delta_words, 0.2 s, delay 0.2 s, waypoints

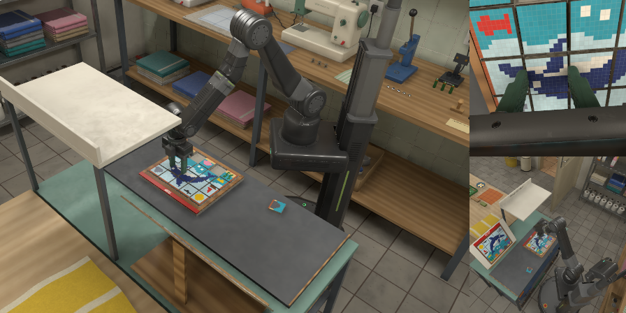R -143 1033 1189, 0 100 1, 77 0 -64, 47. Base. Camera 1081, 4 63 77, 100 -6 0

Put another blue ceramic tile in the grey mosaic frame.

R up 1 open 10 B500500500
